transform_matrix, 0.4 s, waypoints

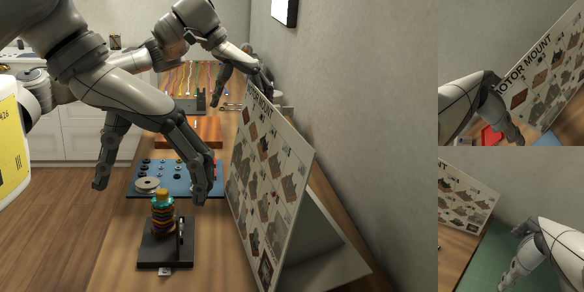R 589 -342 303, 0 0 -100, 100 0 0, 104, tips 9 -10 133, 25 112 135, 7 113 135, -11 113 131. L 657 153 245, 0 0 -100, -100 0 0, 104, tips 9 10 133, 25 -113 134, 6 -113 135, -11 -113 131. Base. Camera 720 -755 536, -11 91 -40, 99 13 2
right matrix: 0.000 1.000 -0.003 0.589 1.000 0.000 0.002 -0.342 0.002 -0.003 -1.000 0.303; gripper: 0.104; thumb: 0.009 -0.010 0.133; index: 0.025 0.112 0.135; middle: 0.007 0.113 0.135; ring: -0.011 0.113 0.131
left matrix: 0.000 -1.000 -0.003 0.657 -1.000 0.000 0.002 0.153 -0.002 0.003 -1.000 0.245; gripper: 0.104; thumb: 0.009 0.010 0.133; index: 0.025 -0.113 0.134; middle: 0.006 -0.113 0.135; ring: -0.011 -0.113 0.131
base: 0.000 0.000 0.000

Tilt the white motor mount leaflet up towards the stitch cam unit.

right matrix: 0.000 1.000 -0.002 0.589 1.000 0.000 0.001 -0.342 0.001 -0.002 -1.000 0.303
left matrix: 0.000 -1.000 -0.002 0.657 -1.000 0.000 0.002 0.153 -0.002 0.002 -1.000 0.245; index: 0.026 -0.119 0.132
base: -0.017 -0.003 0.000
